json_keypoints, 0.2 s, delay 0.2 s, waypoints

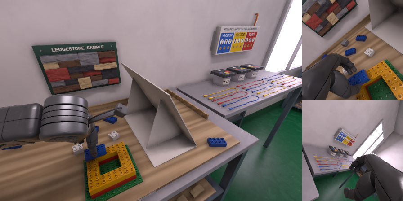R 447 -370 359, 49 -18 -85, 80 -30 52, 50, tips 15 14 124, 24 79 125, 7 79 125, -10 40 66, -22 39 59. L 465 200 95, 4 1 -100, -87 -49 -4, 34, tips 14 -21 125, 24 -70 126, 6 -70 125, -10 -43 56, -22 -41 51. Base. Camera 176 3 425, 87 4 -48, 4 -100 -1
{"right": {"points": [388.3, -348.3, 461.1, 419.1, -359.3, 340.4, 475.1, -380.3, 377.0], "thumb": [14.6, 14.2, 123.9], "index": [24.2, 79.3, 125.4], "middle": [6.7, 79.1, 125.2], "ring": [-9.9, 39.9, 65.7], "little": [-21.6, 39.5, 59.3]}, "left": {"points": [460.0, 199.5, 214.5, 441.5, 187.3, 93.5, 488.5, 213.5, 95.7], "thumb": [14.3, -21.4, 124.7], "index": [23.6, -70.3, 125.6], "middle": [6.1, -70.1, 125.4], "ring": [-10.3, -42.8, 56.2], "little": [-21.9, -41.5, 51.3]}, "base": [0.0, 0.0, 0.000]}

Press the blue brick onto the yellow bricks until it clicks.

{"right": {"points": [388.3, -348.4, 461.2, 419.1, -359.3, 340.5, 475.0, -380.4, 377.0], "thumb": [14.7, 14.3, 124.0], "index": [24.2, 79.7, 125.5], "middle": [6.7, 79.9, 125.5], "ring": [-10.0, 39.9, 65.5], "little": [-21.1, 39.6, 58.3]}, "left": {"points": [444.8, 188.2, 222.1, 407.9, 167.5, 104.5, 469.3, 201.1, 100.2], "thumb": [14.3, -14.6, 124.7], "index": [23.6, -79.8, 125.6], "middle": [6.1, -79.3, 125.4], "ring": [-10.3, -41.2, 61.8], "little": [-21.0, -39.3, 56.5]}, "base": [-0.1, 0.3, 0.000]}
